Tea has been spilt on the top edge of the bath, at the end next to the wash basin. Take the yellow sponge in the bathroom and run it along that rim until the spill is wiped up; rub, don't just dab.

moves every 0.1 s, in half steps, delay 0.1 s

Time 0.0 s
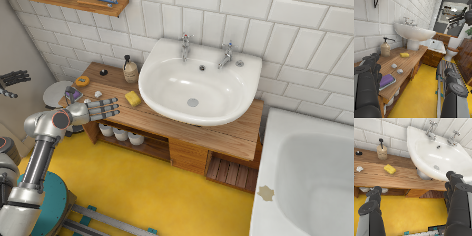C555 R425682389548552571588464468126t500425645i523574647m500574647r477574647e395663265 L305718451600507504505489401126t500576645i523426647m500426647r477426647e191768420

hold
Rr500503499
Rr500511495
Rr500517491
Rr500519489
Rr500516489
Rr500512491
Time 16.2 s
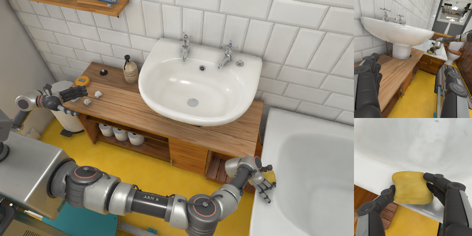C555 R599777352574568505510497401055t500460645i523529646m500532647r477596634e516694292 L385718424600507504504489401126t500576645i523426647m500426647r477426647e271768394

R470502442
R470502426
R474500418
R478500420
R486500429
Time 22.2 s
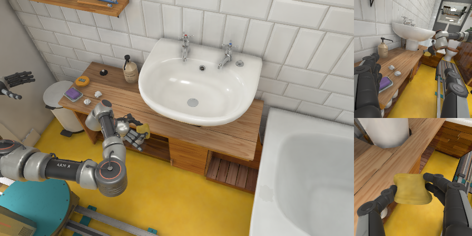C555 R449756412573566519528496404055t500460645i523529646m500532647r477596634e443698328 L311718449600507503504489401126t500576645i523426647m500426647r477426647e197768419

R462498592500480500500
R463498590500480500500
R463498590500480500500
R462496592500480500500
R460496590501480502500
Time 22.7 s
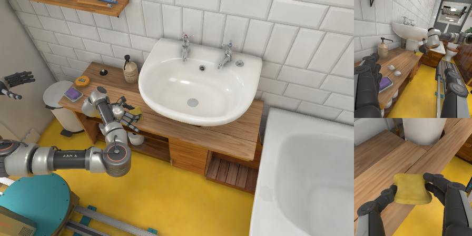C555 R439755438568566532546495411055t500460645i523529646m500532647r477596634e442706348 L311718449600507503504489401126t500576645i523426647m500426647r477426647e197768419

R462498592503478500500
R463498590502478499500
R463502587500480500500
R474516579501484502500
R487530563501488502500
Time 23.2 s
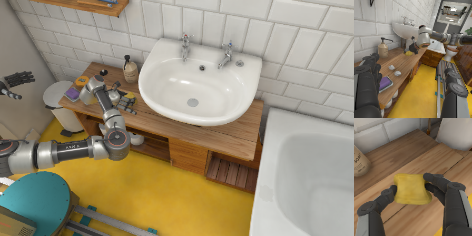C555 R429756461561566543560496420055t500460645i523529646m500532647r477596634e438710363 L311718449600507503504489401126t500576645i523426647m500426647r477426647e197768419

R499540540500492500500
R508542522
R512538511
R509530505
R505514503
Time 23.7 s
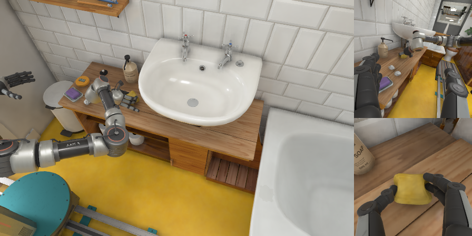C555 R430766469559567545564496423055t500460645i523529646m500532647r477596634e435715369 L311718449600507503504489401126t500576645i523426647m500426647r477426647e197768419

R503504500
hold
hold
hold
hold
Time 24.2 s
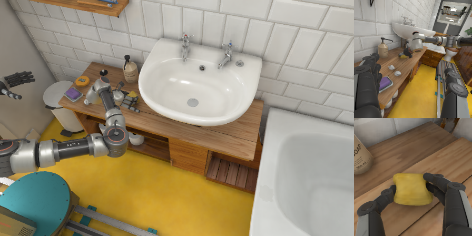C555 R431767469559566546564496423055t500460645i523529646m500532647r477596634e435715369 L311718449600507503504489401126t500576645i523426647m500426647r477426647e197768419

R500500500498500501500t500499501i500503501m500501500
Rt500490501i500515502m500512501r500506495
Rt500482500i500528501m500525500
Rt500480499i500529499m500526499r500506494
Rt500483499r500503497
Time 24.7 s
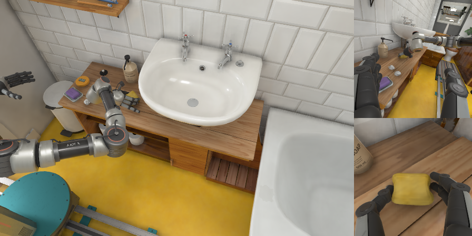C555 R431767469559567545564496423083t500448646i523548649m500549648r477601631e435715369 L311718449600507503504489401126t500576645i523426647m500426647r477426647e197768419

Rt500490499
Rr500502498
hold
Rt500499500
hold
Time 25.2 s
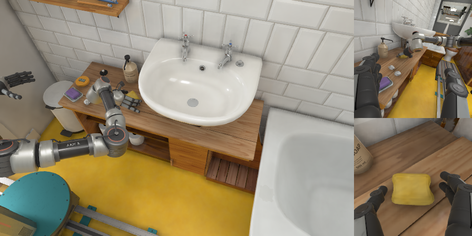C555 R431767469559567545564496423107t500437645i523562647m500562647r477600632e435715369 L311718449600507503504489401126t500576645i523426647m500426647r477426647e197768419

R495492497t500496500i500504500m500505500
R488474492t500496500i500505500
R480454483t500496500m500504500e509476495
R471442477t500497500i500503500m500502500
R463440471502500499500
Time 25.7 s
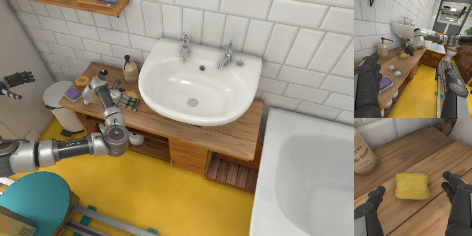C555 R427760466559567545564496423117t500432645i523567647m500567647r477600632e436713369 L311718449600507503504489401126t500576645i523426647m500426647r477426647e197768419

R458442468503500497500m500501500
R452444464
R451448463500500497500
R456454466502502496500
R466460474
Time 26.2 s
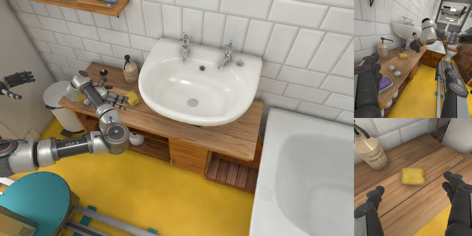C555 R415744457560564547564496423120t500430645i523568647m500568647r477600632e437707368 L311718449600507503504489401126t500576645i523426647m500426647r477426647e197768419

R476474484502500499500
R489490493
hold
hold
hold
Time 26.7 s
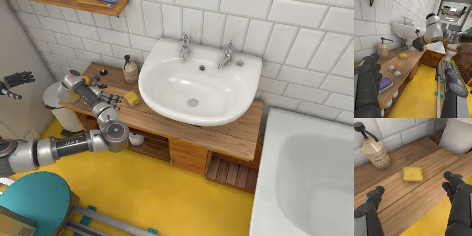C555 R411740454561563548564496423120t500430645i523568647m500568647r477600632e437706370 L311718449600507503504489401126t500576645i523426647m500426647r477426647e197768419

hold
hold
hold
hold
hold
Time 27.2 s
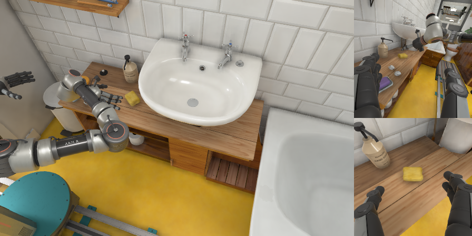C555 R411740454561563548564496423120t500430645i523568647m500568647r477600632e437706370 L311718449600507503504489401126t500576645i523426647m500426647r477426647e197768419

hold
hold
hold
hold
hold
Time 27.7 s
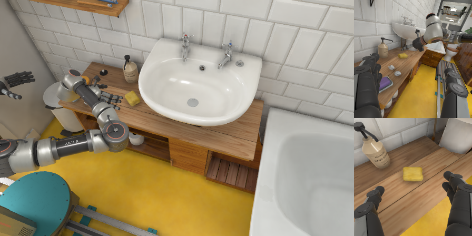C555 R411740454561563548564496423120t500430645i523568647m500568647r477600632e437706370 L311718449600507503504489401126t500576645i523426647m500426647r477426647e197768419

hold
hold
hold
hold
hold
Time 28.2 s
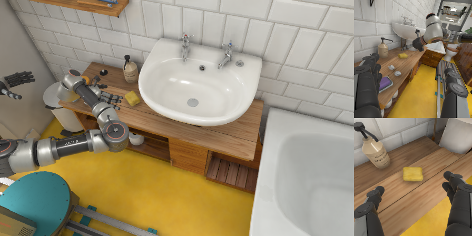C555 R411740454561563548564496423120t500430645i523568647m500568647r477600632e437706370 L311718449600507503504489401126t500576645i523426647m500426647r477426647e197768419

done
